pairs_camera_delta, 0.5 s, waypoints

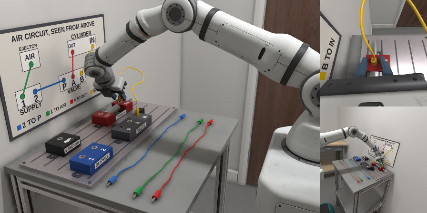R -163 -38 1246, 24 45 86, 94 11 -32, 32. Base. Camera 495, -1 -93 -37

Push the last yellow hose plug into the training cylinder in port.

position x=+0 y=+0 z=+0 rotation rx=-0.1 ry=+0.0 rz=+0.0 grip=-31 | base forward=+0 left=+0 turn_left=+0.0
